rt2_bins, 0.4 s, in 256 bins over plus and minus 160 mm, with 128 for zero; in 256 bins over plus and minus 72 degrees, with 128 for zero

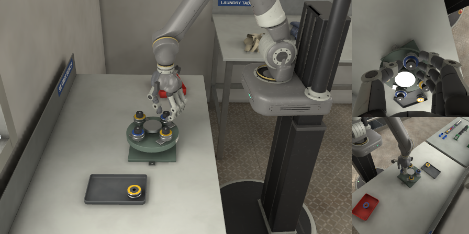R 483 82 136, -1 1 -100, -81 59 1, 39, tips 0 -32 176, 30 29 178, 0 30 178, -30 29 178. Camera 547 1301 949, -7 -82 -57, -100 7 2

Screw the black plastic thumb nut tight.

0 128 127 128 132 132 178 234 128 138 128 128 116 128 128 116 128 128 116 128
